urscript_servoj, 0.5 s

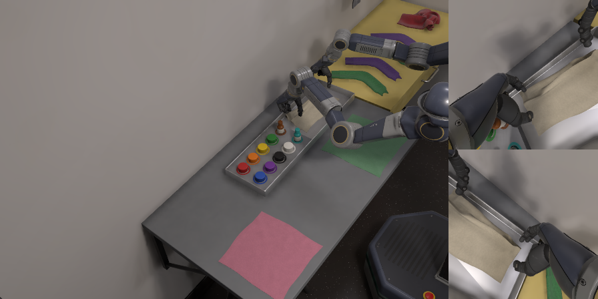R joints 9 60 -43 47 33 -74 19, 660 -109 859, -25 5 -97, 97 8 -25, 50, tips 15 17 124, 24 77 125, 6 87 125, -10 40 66, -21 39 60. L joints 8 60 -44 47 33 -73 20, 659 102 860, -25 -6 -97, -97 7 25, 55, tips 15 -17 124, 23 -79 125, 7 -94 125, -10 -40 66, -21 -39 59. Torso joints 582. Base. Camera -190 1314 2207, 51 -47 -72, -75 -65 -11
servoj([0.1542, 1.0447, -0.7542, 0.8140, 0.5804, -1.2840, 0.3236]) # right
rq_move(123) # right
set_thumb([0.015, 0.017, 0.124]) # right
set_index([0.024, 0.077, 0.125]) # right
set_middle([0.006, 0.087, 0.125]) # right
set_ring([-0.010, 0.040, 0.066]) # right
set_little([-0.021, 0.039, 0.060]) # right
servoj([0.1452, 1.0467, -0.7634, 0.8157, 0.5820, -1.2824, 0.3482]) # left
rq_move(109) # left
set_thumb([0.015, -0.017, 0.124]) # left
set_index([0.023, -0.079, 0.125]) # left
set_middle([0.007, -0.094, 0.125]) # left
set_ring([-0.010, -0.040, 0.066]) # left
set_little([-0.021, -0.039, 0.059]) # left
set_torso([0.582])
set_base([0.000, 0.000, 0.0000])

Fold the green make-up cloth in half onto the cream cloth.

servoj([0.1867, 1.0585, -0.7567, 0.9283, 0.5873, -1.3901, 0.3568]) # right
rq_move(78) # right
set_thumb([0.015, 0.006, 0.124]) # right
set_index([0.024, 0.087, 0.126]) # right
set_middle([0.006, 0.088, 0.126]) # right
set_ring([-0.010, 0.040, 0.065]) # right
servoj([0.1724, 1.0584, -0.7534, 0.9277, 0.5809, -1.3916, 0.3771]) # left
rq_move(78) # left
set_thumb([0.015, -0.006, 0.124]) # left
set_index([0.024, -0.086, 0.125]) # left
set_middle([0.006, -0.088, 0.126]) # left
set_ring([-0.010, -0.040, 0.065]) # left
set_little([-0.021, -0.040, 0.059]) # left
